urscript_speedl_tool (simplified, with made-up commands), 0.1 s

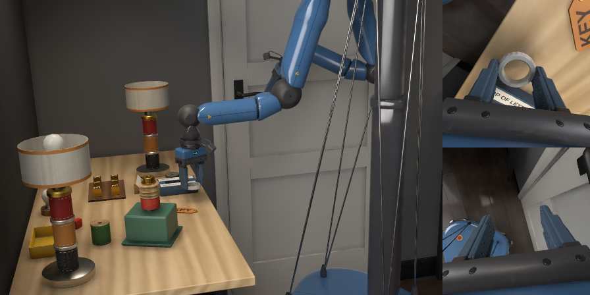R 181 415 2315, -48 87 12, -10 -19 98, 68. L -121 607 1798, -2 100 0, -77 -1 -63, 51. Base. Camera 659, -1 26 96, 100 4 0

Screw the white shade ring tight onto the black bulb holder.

right: speedl(in_tool([0.000, 0.000, 0.000, 0.00, 0.00, 0.00]), a=5)
right: rq_move(70)
left: speedl(in_tool([-0.077, 0.000, -0.218, -0.18, -0.32, -0.72]), a=5)
left: rq_move(131)
set_base([0.000, 0.000, 0.00])
